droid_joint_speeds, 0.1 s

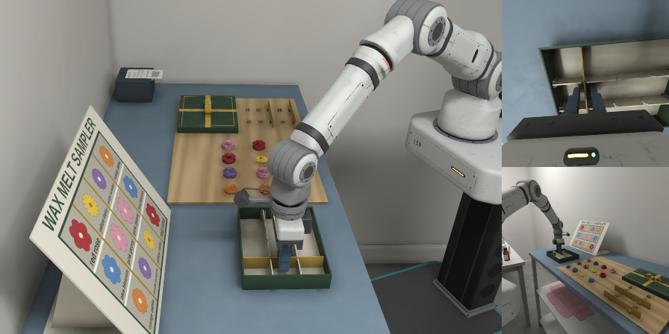R joints -19 59 68 0 53 39, 702 222 24, 0 0 -100, -33 -94 1, 20. Torso joints 534. Base. Camera 1108 925 721, -36 -78 -51, -92 40 4

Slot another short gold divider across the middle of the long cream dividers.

[0.00, -0.07, 0.00, 0.00, 0.07, 0.00, 0.82, 0.000, 0.000, 0.000, 0.00]
